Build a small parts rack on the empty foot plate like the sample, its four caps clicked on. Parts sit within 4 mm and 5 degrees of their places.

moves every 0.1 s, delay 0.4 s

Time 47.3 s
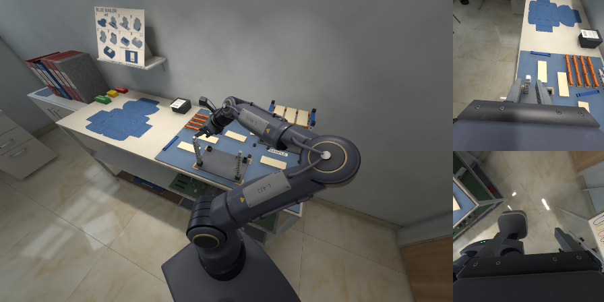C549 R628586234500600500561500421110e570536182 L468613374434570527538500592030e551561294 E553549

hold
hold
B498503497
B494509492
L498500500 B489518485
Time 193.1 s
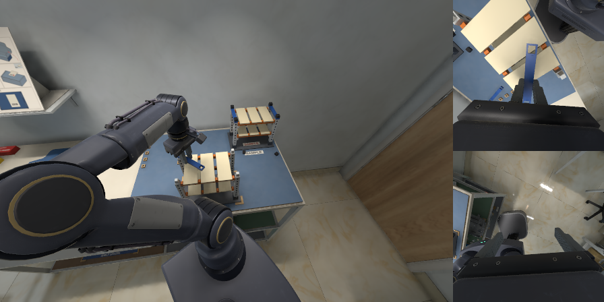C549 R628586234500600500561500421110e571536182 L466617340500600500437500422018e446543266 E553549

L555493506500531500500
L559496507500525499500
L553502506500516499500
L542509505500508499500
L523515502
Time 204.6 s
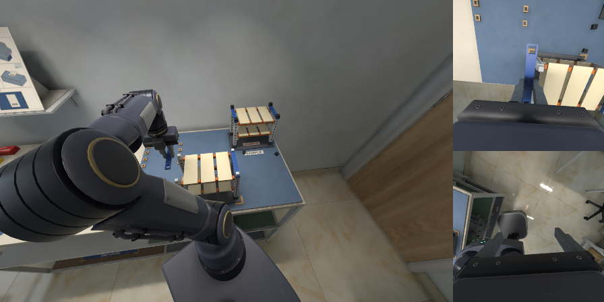C549 R628586234500600500561500421110e571536182 L446614338500600501599500514018e461537263 E553549

L501512500
hold
hold
hold
hold
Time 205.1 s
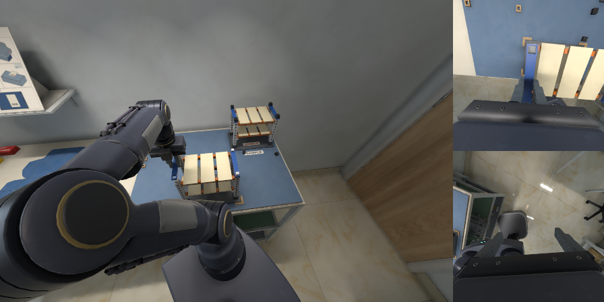C549 R628586234500600500561500421110e571536182 L451619332500600500599500514018e461539258 E553549

L499500500
L499501501
hold
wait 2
L500502500
L500504500501500500500
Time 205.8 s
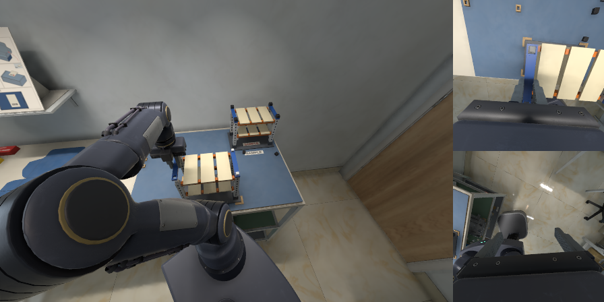C549 R628586234500600500561500421110e571536182 L451619333500600500599500514018e461538259 E553549

L500506500
L500506500
L500506500
L500506500
L500507500
L500507500
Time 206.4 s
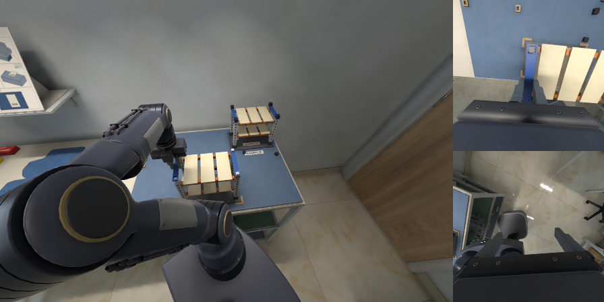C549 R628586234500600500561500421110e571536182 L451621333500600501599500514018e461538259 E553549

L499507500
L499507500
hold
hold
hold
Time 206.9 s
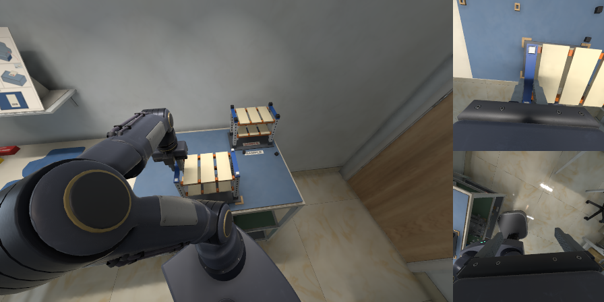C549 R628586234500600500561500421110e571536182 L451625333500600501599500514018e461538260 E553549

L500501500500500500513
hold
hold
hold
hold
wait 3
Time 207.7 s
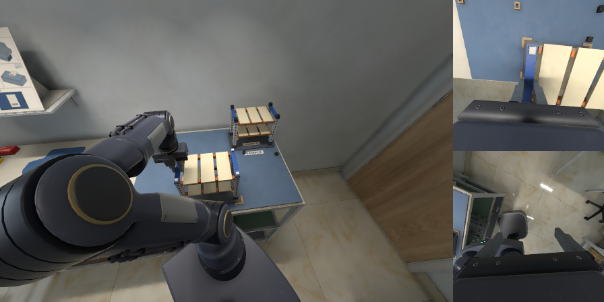C549 R628586234500600500561500421110e571536182 L451626333500600501599500514023e461538261 E553549

L499486500
L501475501
L510475508
L522484518501501500505
L535495531502501500500
L545504540504501500500
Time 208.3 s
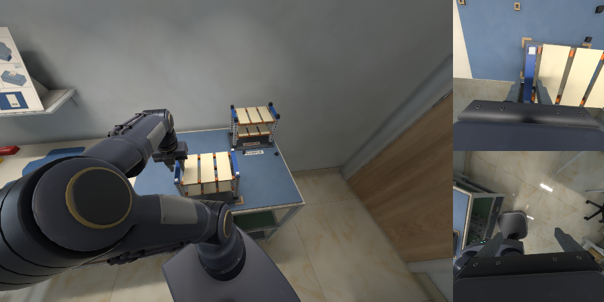C549 R628586234500600500561500421110e571536182 L451621333500600501599500514031e461538259 E553549

L549511543505502500500
L551513545507503500500
L550514544507503499500
L550514544508502499500
L550515545508502500500
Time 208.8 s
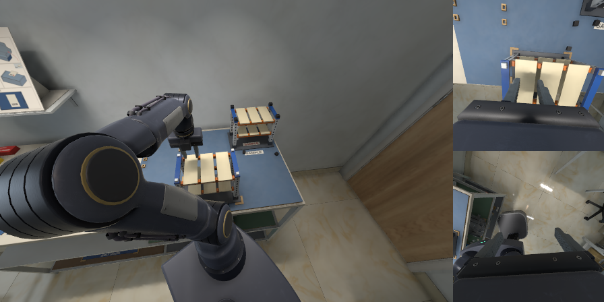C549 R628586234500600500561500421110e571536182 L469619349499600505599500512036e461535273 E553549

L551515546508502500500
L551515545508503500500
L550516544508503500500
L547521542508503500500
L545528540507502500500
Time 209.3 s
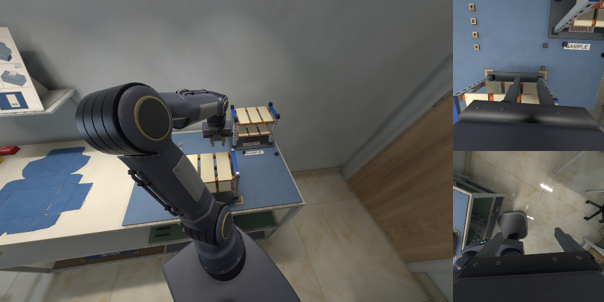C549 R628586234500600500561500421110e571536182 L492626369499599516600499508036e465534292 E553549

L538538535506502501500
L532547529505501501500
L523556521504501500500
L514556513
L506547507
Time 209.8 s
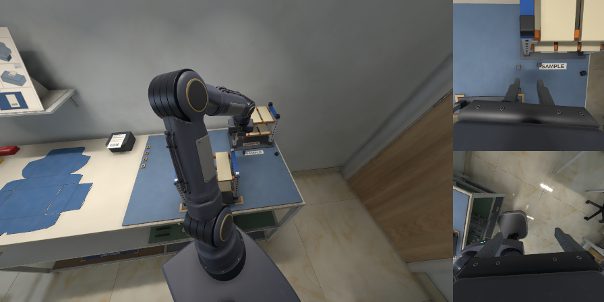C549 R628586234500600500561500421110e570536182 L517637391499596527600500504036e476540318 E553549

L502534503
L500517500
hold
L499499499
hold
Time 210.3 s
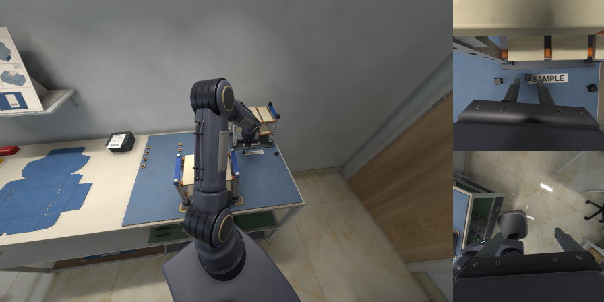C549 R628586234500600500561500421110e570536181 L526665399499595531600500503036e492553339 E553549

L499501500
L499506500
L499513501
L499518502
L499519502
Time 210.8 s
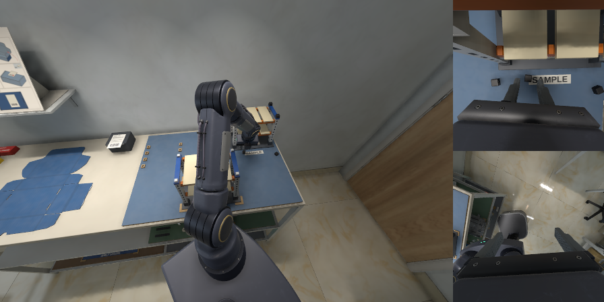C549 R628586234500600500561500421110e570536181 L526666399499595531600500503036e492553339 E553549

L499517501499500500500
L499513501500500500464
L499508500500500500500
L500503499
hold
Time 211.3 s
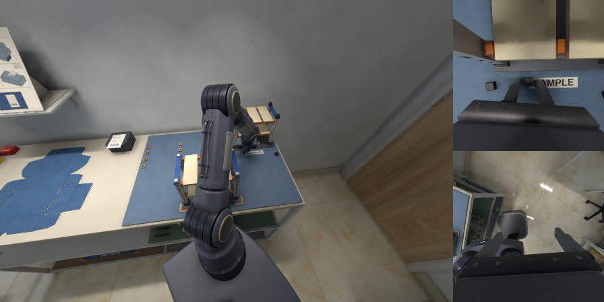C549 R628586234500600500561500421110e570536181 L526675400499595531600500503036e496558343 E553549

hold
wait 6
L499487499
L500473497
L502460489e483479481
L506457478e484475475
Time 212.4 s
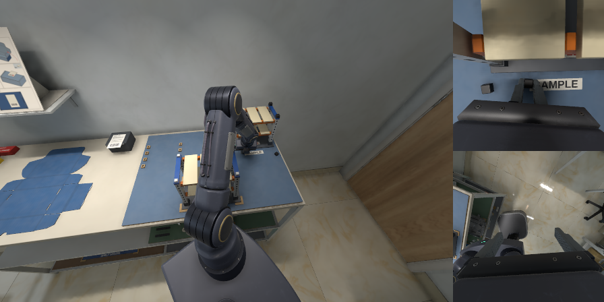C549 R628586234500600500561500421110e570536181 L526677401499595531600500503018e497559344 E553549

L509456465500499500500e486472469
L512458454500498500500
L513462447500498500500
L511465446499498500500
L507465445499497500500
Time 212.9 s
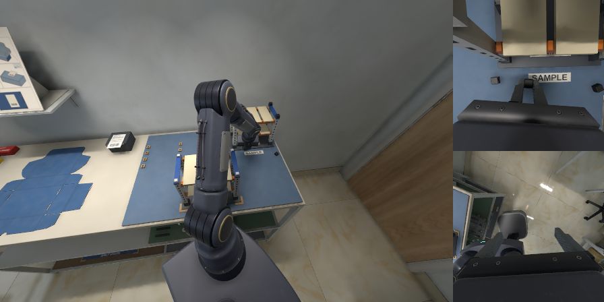C549 R628586234500600500561500421110e570536181 L527662395499595531600500503018e490549334 E553549

L501464444499497500500
L493464446500497500500
L485464448500497500500
L477464451499497501500
L470464452499497501500
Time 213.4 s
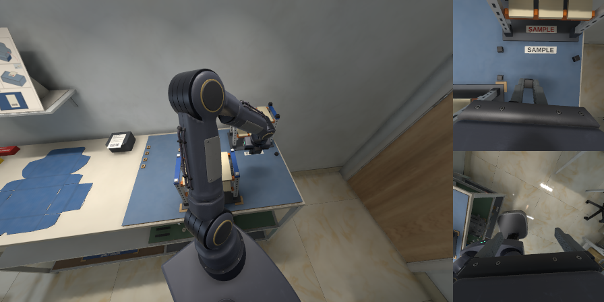C549 R628586234500600500561500421110e570536182 L533643368498595531600499507018e480538315 E553549

L466466454
L464468456500498500500
L466474461
L472483468
L483496480
